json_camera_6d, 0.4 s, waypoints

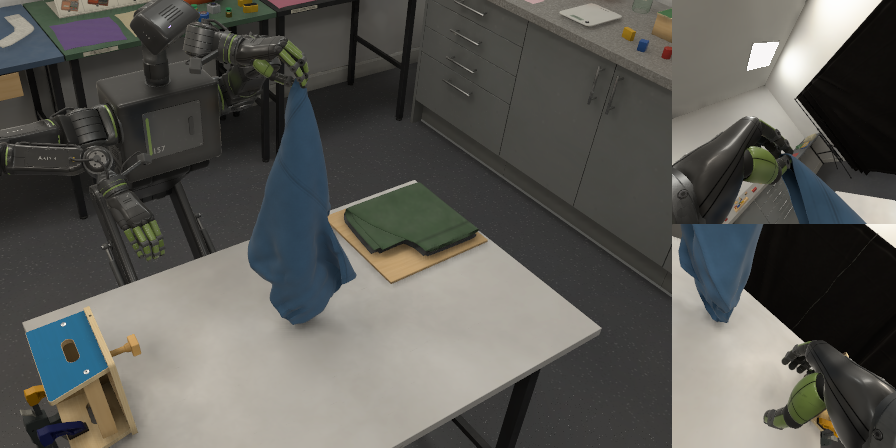R -435 52 1700, 13 87 48, 67 28 -69, 73, tips 15 3 125, 21 91 125, 4 91 125, -13 92 122, -27 90 109. L -77 -283 1483, 69 67 27, -67 45 59, 0, tips 16 -48 121, 23 -59 126, 4 -54 124, -12 -52 122, -27 -53 109. Base. Camera 1315, 5 -79 -62
{"right": {"position": [-0.435, 0.052, 1.700], "rotation": [0.728, -0.410, 0.550, 0.673, 0.275, -0.686], "gripper": 0.073, "thumb": [0.015, 0.003, 0.125], "index": [0.021, 0.091, 0.125], "middle": [0.004, 0.091, 0.125], "ring": [-0.013, 0.092, 0.122], "little": [-0.027, 0.090, 0.109]}, "left": {"position": [-0.077, -0.283, 1.483], "rotation": [-0.272, 0.592, -0.759, -0.670, 0.449, 0.591], "gripper": 0.000, "thumb": [0.016, -0.048, 0.121], "index": [0.023, -0.059, 0.126], "middle": [0.004, -0.054, 0.124], "ring": [-0.012, -0.052, 0.122], "little": [-0.027, -0.053, 0.109]}, "base": [0.000, 0.000, 0.000]}

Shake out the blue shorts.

{"right": {"position": [-0.393, 0.050, 1.691], "rotation": [0.754, -0.440, 0.488, 0.579, 0.094, -0.810], "gripper": 0.079, "thumb": [0.015, 0.000, 0.125], "index": [0.021, 0.094, 0.125], "middle": [0.004, 0.093, 0.125], "ring": [-0.012, 0.094, 0.122], "little": [-0.027, 0.095, 0.107]}, "left": {"position": [-0.077, -0.284, 1.483], "rotation": [-0.272, 0.591, -0.759, -0.670, 0.449, 0.591], "gripper": 0.000, "thumb": [0.019, -0.068, 0.110], "index": [0.020, -0.040, 0.118], "middle": [0.004, -0.050, 0.121], "ring": [-0.012, -0.053, 0.122], "little": [-0.027, -0.053, 0.109]}, "base": [0.000, 0.000, 0.000]}
